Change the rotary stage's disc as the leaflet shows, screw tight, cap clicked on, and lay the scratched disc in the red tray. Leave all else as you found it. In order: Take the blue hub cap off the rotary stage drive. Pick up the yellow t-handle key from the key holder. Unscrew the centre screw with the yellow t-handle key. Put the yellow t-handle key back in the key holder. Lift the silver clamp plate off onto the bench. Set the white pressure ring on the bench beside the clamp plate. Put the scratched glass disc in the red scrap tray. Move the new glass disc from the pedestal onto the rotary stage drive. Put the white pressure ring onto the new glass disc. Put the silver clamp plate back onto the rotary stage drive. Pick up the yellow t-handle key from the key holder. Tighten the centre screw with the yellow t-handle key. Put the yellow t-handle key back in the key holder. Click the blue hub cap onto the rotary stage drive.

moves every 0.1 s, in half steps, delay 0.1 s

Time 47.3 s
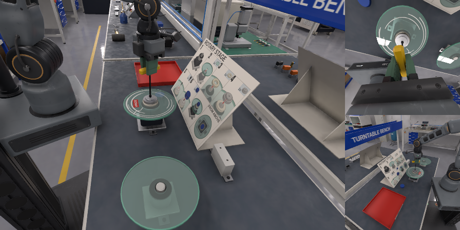C539 R483571396500600500574500433017e407484389

R503500499497396501500
R503500499498394499500
R503500499498394499500
R503500499498394499500
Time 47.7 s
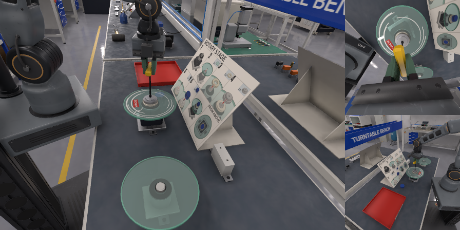C539 R484571396500600500600500504017e408484389

R504500501498394499500
R504500501498396499500
R502500501498396499500
R502500501500396500500
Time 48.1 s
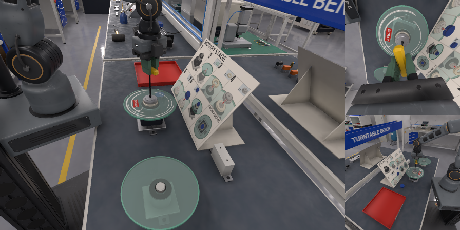C539 R484571397500600500569500573017e408484389

R501500503500404500500
R502498501500454500500
R500494500498506499500
R500486500501530498500
